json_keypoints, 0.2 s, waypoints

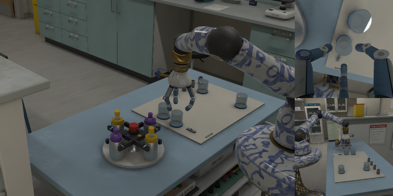R 500 77 95, 0 0 -100, -17 -98 0, 62, tips 0 -39 146, 34 19 147, -34 20 147. Base. Camera -310 1124 764, 61 -66 -44, -72 -69 3
{"arm": {"points": [499.4, 76.2, 215.3, 506.8, 116.9, 95.5, 492.6, 36.5, 95.2], "thumb": [0.0, -38.6, 146.5], "index": [33.7, 19.2, 146.9], "middle": [-33.8, 19.7, 146.7]}, "base": [0.0, 0.0, 0.000]}

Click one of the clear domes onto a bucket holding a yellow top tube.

{"arm": {"points": [500.1, 76.4, 200.3, 506.5, 116.8, 80.4, 492.8, 36.6, 80.3], "thumb": [0.0, -37.8, 146.4], "index": [32.9, 18.8, 146.8], "middle": [-32.9, 18.9, 146.6]}, "base": [0.0, -0.3, -0.001]}
